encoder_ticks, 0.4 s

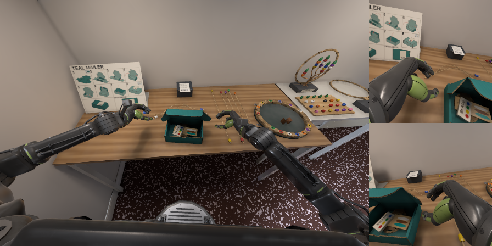R joints 14 45 -27 117 27 -38 73, 513 -154 942, 33 67 -66, 94 -25 21, 37, tips 15 21 124, 24 73 125, 6 73 125, -10 40 66, -21 39 60. L joints 47 63 -64 116 23 -41 112, 532 202 957, 34 -62 -70, -90 -44 -5, 37, tips 15 -21 124, 23 -73 125, 7 -73 126, -10 -40 67, -22 -39 59. Torso joints 452. Base. Head 2 50. Camera 99 3 1417, 64 2 -77, 4 -100 0
2205,2559,1736,3374,2354,1612,2882,37,15,21,124,24,73,125,6,73,125,-10,40,66,-21,39,60,2580,2770,1317,3366,2313,1579,3324,37,15,-21,124,23,-73,125,7,-73,126,-10,-40,67,-22,-39,59,452,0,0,2048,2071,2617

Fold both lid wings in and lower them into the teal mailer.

2247,2448,1779,3397,2256,1350,3016,37,15,21,124,23,72,125,6,73,125,-10,40,67,-21,39,60,2597,2749,1315,3362,2309,1524,3384,37,15,-21,124,23,-73,125,7,-73,126,-10,-40,67,-21,-39,58,452,0,0,2048,2071,2618
